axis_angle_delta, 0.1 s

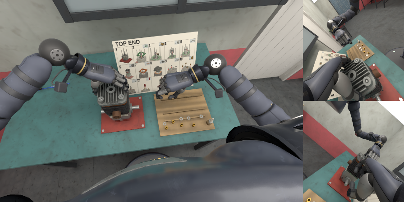R 360 -142 214, 0 42 -91, 1 91 42, 16, tips 17 25 107, 17 69 108, 6 43 74, -10 40 66, -21 39 59. L 435 59 243, -3 1 -100, 16 99 1, 96, tips 16 10 123, 21 -111 120, 4 -110 125, -12 -110 121, -28 -105 102. Base. Head -16 63. Camera 111 -17 732, 43 -12 -89, -27 -96 0

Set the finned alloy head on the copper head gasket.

right position: 0.0 0.0 0.0; thumb: 0.1 0.0 0.0; index: 0.0 0.0 0.0; middle: 0.0 0.0 0.0; little: 0.0 0.0 0.0
left position: 0.0 0.0 -0.7; rotation: 0.56 -0.82 -0.10 0.2; gripper: 9.1; thumb: -0.3 -3.8 0.0; index: 0.0 2.7 0.6; middle: 0.1 2.4 0.2; ring: 0.1 1.9 0.4; little: 0.0 0.0 0.0
base: 0.0 0.0 0.0
head: -0.1 0.0
